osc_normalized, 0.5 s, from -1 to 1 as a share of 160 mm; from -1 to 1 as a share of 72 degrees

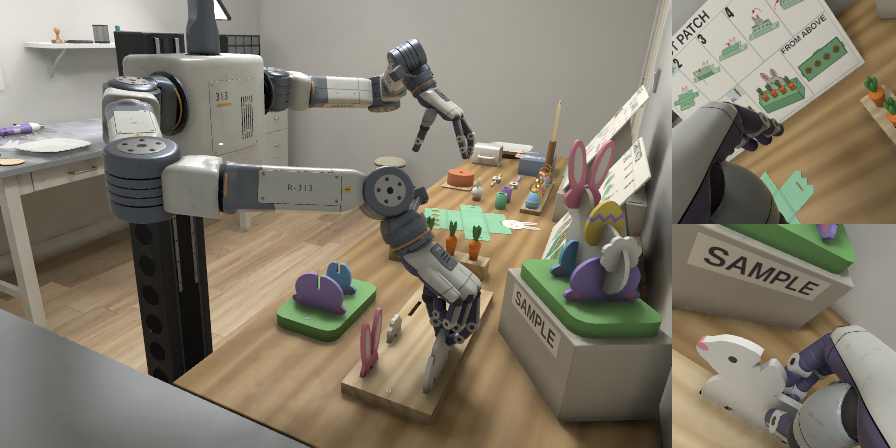R 712 -257 74, 1 -1 -100, 100 0 1, 1, tips 15 38 124, 24 54 125, 6 54 125, -10 40 61, -21 39 55. L 536 230 229, 0 0 -100, -100 0 0, 96, tips 15 12 123, 21 -106 124, 4 -106 125, -13 -107 122, -28 -104 102. Camera 855 -882 471, -44 83 -36, 88 47 3

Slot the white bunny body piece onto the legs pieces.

[-0.002, 0.001, 0.142, 0.000, 0.000, 0.000, 1.00, 0.000, 0.000, 0.000, 0.000, 0.000, 0.000, 0.000, 0.000, 0.000, 0.001, 0.005, -0.018, -0.007, 0.007, -0.022, 0.000, 0.000, 0.000, 0.000, 0.000, 0.000, -1.00, 0.000, 0.000, 0.000, 0.000, 0.000, 0.000, 0.000, 0.000, 0.000, 0.000, 0.000, 0.000, 0.000, 0.000, 0.000]
